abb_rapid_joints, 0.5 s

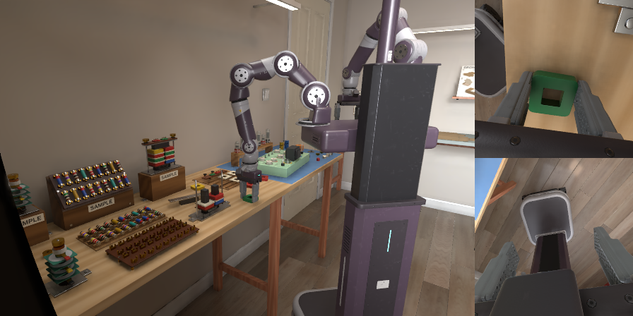R joints -17 3 20 122 0 35 17, 335 -101 303, 0 0 -100, 0 -100 0, 94. L joints 74 45 46 102 0 -14 -123, 126 423 17, 0 0 -100, 75 66 0, 51. Torso joints 816. Base. Camera -1019 647 498, 96 -15 -26, -15 -99 0
T_ROB_R: MoveAbsJ [-17.4,3.4,20.4,121.5,0.0,34.8,17.4], vmax, fine, tool0;
T_ROB_R: g_MoveTo 94.0;
T_ROB_L: MoveAbsJ [74.4,45.4,46.0,102.2,-0.3,-13.9,-122.9], vmax, fine, tool0;
T_ROB_L: g_MoveTo 51.2;
Set_torso [816.2];
Set_base [0.0,0.0,0.0];

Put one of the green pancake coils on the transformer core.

T_ROB_L: MoveAbsJ [75.4,31.4,42.2,112.8,1.1,-6.3,-125.4], vmax, fine, tool0;
T_ROB_L: g_MoveTo 41.2;
